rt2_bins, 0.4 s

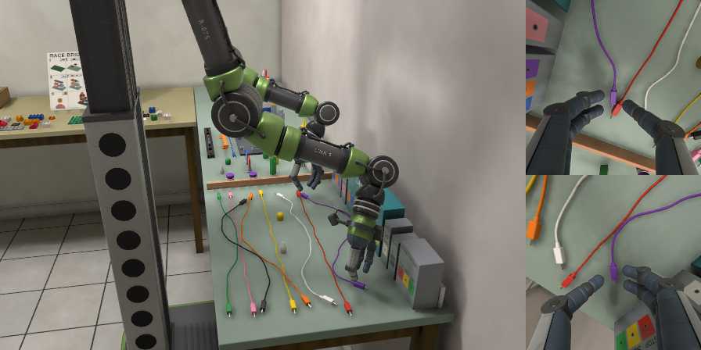R 429 -388 827, 0 0 -100, 68 73 0, 25, tips 0 -21 145, 12 21 146, -12 21 146. L 420 56 828, 1 0 -100, -94 -35 0, 25, tips 0 21 145, 12 -21 147, -12 -21 147. Base. Camera 70 -1212 1508, 15 89 -44, 98 -17 -2

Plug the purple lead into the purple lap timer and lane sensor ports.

0 128 128 126 128 128 128 204 128 128 128 128 128 128 128 128 128 127 129 127 127 128 130 205 128 128 128 128 128 128 128 128 128 128 128 128
